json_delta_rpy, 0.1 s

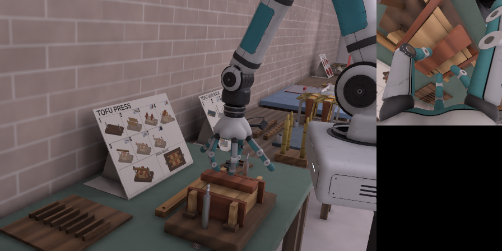R 354 -172 163, -1 -1 -100, 37 93 -1, 56, tips 0 -37 146, 112 -36 130, 21 28 146, -21 29 146, -112 -36 130. Base. Camera 272 896 563, 19 -95 -26, -98 -21 7

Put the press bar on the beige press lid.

{"arm": {"position": {"x": 3.9, "y": -2.6, "z": 6.5}, "rotation": {"roll": 0.0, "pitch": 0.0, "yaw": -7.6}, "grip": 0.32, "thumb": {"thumb_x": 0.0, "thumb_y": 4.5, "thumb_z": -1.2}, "index": {"index_x": -0.1, "index_y": 0.7, "index_z": 1.1}, "middle": {"middle_x": -1.3, "middle_y": -3.3, "middle_z": -1.2}, "ring": {"ring_x": 1.3, "ring_y": -2.5, "ring_z": -1.2}}}
